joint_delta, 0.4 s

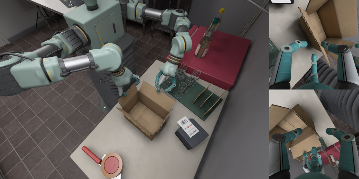R joints 127 51 -119 125 -88 79 112, 396 -195 242, 1 21 -98, -35 92 19, 75, tips 0 -45 146, 39 22 147, -39 23 146. L joints 87 17 -81 86 -102 78 -47, 530 -80 197, -1 -56 -83, -1 -83 56, 45, tips 0 30 147, 26 -15 147, -27 -15 147. Torso joints 406. Base. Camera 667 -441 754, -37 41 -83, 80 60 -6

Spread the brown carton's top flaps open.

R500501500500500500500500t500500500i501500500m500500500 L475511522492534486435501t500499500i500500500m501500500 B500500500
